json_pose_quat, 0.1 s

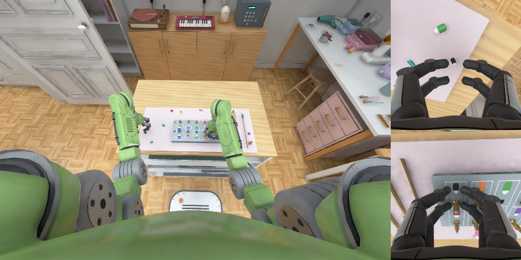R 482 -102 47, 3 0 -100, 0 100 0, 17, tips 18 -17 147, 18 16 147, -18 17 147, -18 -17 146. L 491 330 68, 2 1 -100, -35 93 0, 23, tips 18 19 131, 18 -20 131, -18 -20 131, -18 20 131. Base. Camera 99 2 784, 48 1 -88, 2 -100 0
{"right": {"position": [0.482, -0.102, 0.047], "rotation": [0.014, 0.000, 1.000, 0.000], "gripper": 0.017, "thumb": [0.018, -0.017, 0.147], "index": [0.018, 0.016, 0.147], "middle": [-0.018, 0.017, 0.147], "ring": [-0.018, -0.017, 0.146]}, "left": {"position": [0.491, 0.330, 0.068], "rotation": [0.012, -0.180, 0.984, 0.001], "gripper": 0.023, "thumb": [0.018, 0.019, 0.131], "index": [0.018, -0.020, 0.131], "middle": [-0.018, -0.020, 0.131], "ring": [-0.018, 0.020, 0.131]}, "base": [0.000, 0.000, 0.000]}

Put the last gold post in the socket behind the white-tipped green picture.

{"right": {"position": [0.482, -0.101, 0.060], "rotation": [0.015, 0.000, 1.000, 0.000], "gripper": 0.019, "index": [0.018, 0.017, 0.147], "ring": [-0.018, -0.017, 0.147]}, "left": {"position": [0.481, 0.313, 0.077], "rotation": [0.012, -0.046, 0.999, -0.001], "thumb": [0.019, 0.020, 0.131], "middle": [-0.018, -0.019, 0.131]}}
